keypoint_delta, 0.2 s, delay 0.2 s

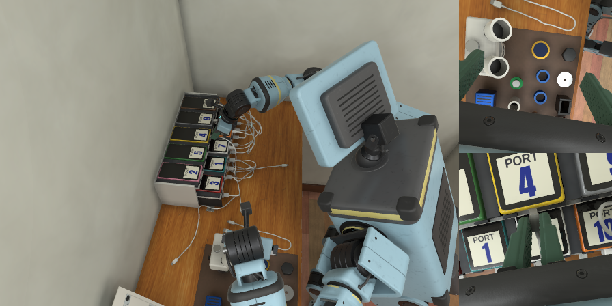R -104 969 863, -48 88 7, 15 0 99, 11. L 20 845 354, 9 91 40, 97 1 -24, 110. Base. Camera 1125, -4 78 62, 100 5 0

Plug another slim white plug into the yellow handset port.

R510503499493496512490496490 L496501500501500501501501501 B501500501
